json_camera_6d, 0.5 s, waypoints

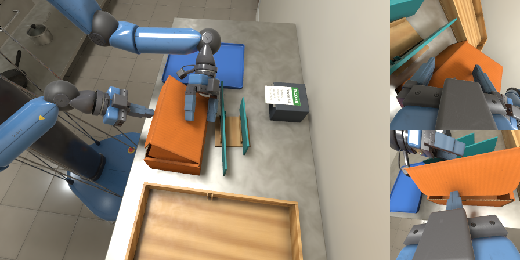R -140 -51 628, 82 14 55, 6 94 -33, 0. L 19 -39 632, -10 99 10, -66 1 -75, 94. Base. Camera 1511, -4 -46 -88
{"right": {"position": [-0.140, -0.051, 0.628], "rotation": [0.566, -0.304, -0.766, 0.057, 0.942, -0.332], "gripper": 0.000}, "left": {"position": [0.019, -0.039, 0.632], "rotation": [0.742, 0.136, -0.657, -0.664, 0.010, -0.748], "gripper": 0.094}, "base": [0.000, 0.000, 0.000]}

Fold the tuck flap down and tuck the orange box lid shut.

{"right": {"position": [-0.128, -0.044, 0.638], "rotation": [0.625, -0.277, -0.730, 0.046, 0.946, -0.320], "gripper": 0.000}, "left": {"position": [0.018, -0.038, 0.633], "rotation": [0.745, 0.136, -0.653, -0.660, 0.008, -0.751], "gripper": 0.094}, "base": [0.000, 0.000, 0.000]}
